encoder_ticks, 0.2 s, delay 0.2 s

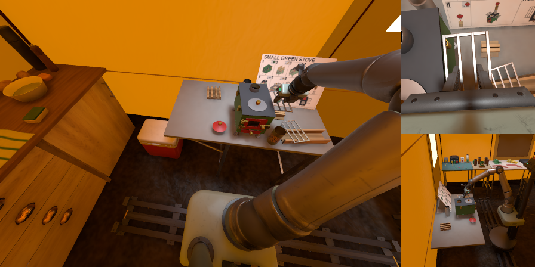R joints 55 25 42 104 -14 34 -11, 588 -173 189, 43 2 -90, 4 -100 -1, 33. Torso joints 388. Base. Camera 3 159 668, 56 8 -82, 13 -99 0
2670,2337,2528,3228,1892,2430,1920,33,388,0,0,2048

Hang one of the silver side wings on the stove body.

2666,2334,2525,3231,1888,2427,1923,44,387,0,0,2048
